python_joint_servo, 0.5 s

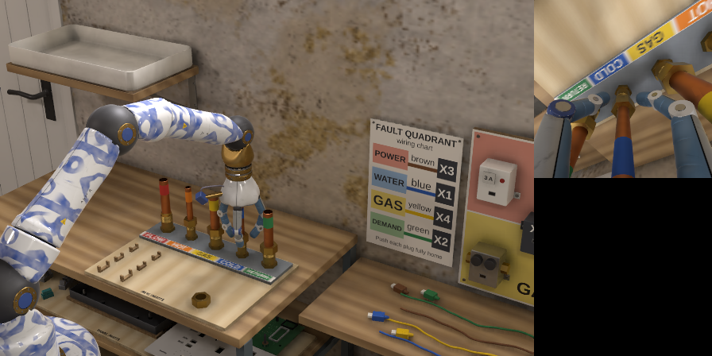R joints 3 47 -8 68 7 65 -39, 635 -75 72, 0 0 -100, 89 46 0, 40, tips 0 -28 147, 24 14 147, -24 14 146. Torso joints 524. Base. Camera -629 -1033 994, 74 51 -44, 56 -83 -2
arm.servo_j([0.045, 0.826, -0.148, 1.185, 0.116, 1.138, -0.675])
arm.gripper.move(0.040)
arm.move_thumb(0.000, -0.028, 0.147)
arm.move_index(0.024, 0.014, 0.147)
arm.move_middle(-0.024, 0.014, 0.146)
torso.move(0.524)
base.move(0.000, 0.000, 0.000)

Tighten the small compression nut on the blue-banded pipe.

arm.servo_j([0.170, 0.820, 0.080, 1.193, -0.075, 1.126, -1.588])
arm.gripper.move(0.024)
arm.move_thumb(0.000, -0.022, 0.147)
arm.move_index(0.018, 0.010, 0.147)
arm.move_middle(-0.016, 0.009, 0.147)
base.move(0.000, 0.000, -0.001)
